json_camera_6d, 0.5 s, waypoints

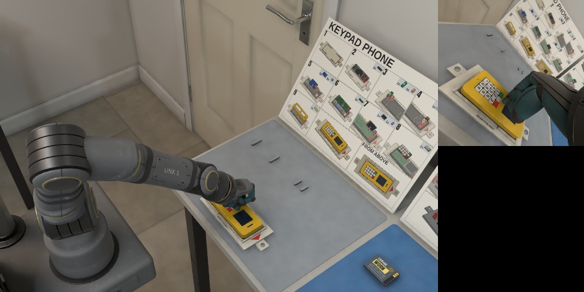R 48 141 1200, 4 70 72, 82 -43 37, 0, tips 18 37 67, 16 34 102, 5 37 62. Base. Camera 1843, -3 -70 -71
{"arm": {"position": [0.048, 0.141, 1.200], "rotation": [-0.566, -0.576, 0.590, 0.823, -0.430, 0.371], "gripper": 0.000, "thumb": [0.018, 0.037, 0.067], "index": [0.016, 0.034, 0.102], "middle": [0.005, 0.037, 0.062]}, "base": [0.000, 0.000, 0.000]}

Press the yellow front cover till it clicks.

{"arm": {"position": [0.038, 0.133, 1.192], "rotation": [-0.574, -0.570, 0.588, 0.819, -0.418, 0.394], "gripper": 0.000, "thumb": [0.018, 0.037, 0.068], "index": [0.013, 0.048, 0.106], "middle": [0.005, 0.036, 0.063]}, "base": [0.000, 0.000, 0.000]}
